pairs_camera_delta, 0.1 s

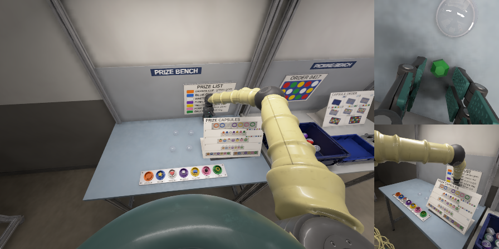R 183 -40 1160, 1 70 71, -98 14 -13, 41. Base. Camera 828, 0 -70 -71

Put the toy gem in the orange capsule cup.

position x=-1 y=+0 z=+1 rotation rx=+0.0 ry=+0.3 rz=+0.4 grip=-20 | base forward=+0 left=+0 turn_left=+0.0
